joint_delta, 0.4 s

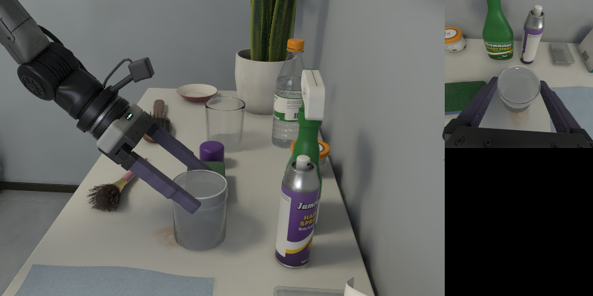R joints 17 -25 78 98 -124 30 -30, 360 -217 84, 51 -60 -62, -76 -65 0, 75. Camera 61 -607 388, 59 67 -45, 75 -66 1

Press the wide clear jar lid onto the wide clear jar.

R504497501500493494499505
